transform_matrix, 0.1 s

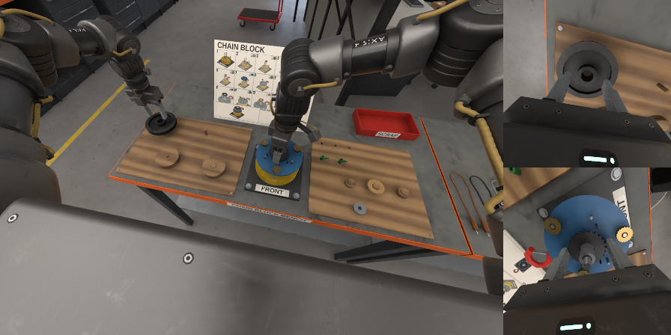R 484 -11 108, 0 0 -100, -98 20 0, 69. L 599 507 74, -1 0 -100, -3 -100 0, 58. Base. Camera 117 13 589, 51 10 -86, 19 -98 0
right matrix: -0.201 -0.979 0.004 0.484 -0.980 0.201 0.000 -0.011 0.000 -0.004 -1.000 0.108; gripper: 0.069
left matrix: 1.000 -0.026 -0.005 0.599 -0.026 -1.000 0.001 0.507 -0.005 -0.001 -1.000 0.074; gripper: 0.058
base: 0.000 0.000 0.000

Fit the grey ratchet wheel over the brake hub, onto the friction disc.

right matrix: -0.202 -0.979 0.004 0.483 -0.979 0.202 0.000 -0.011 0.000 -0.004 -1.000 0.109; gripper: 0.080
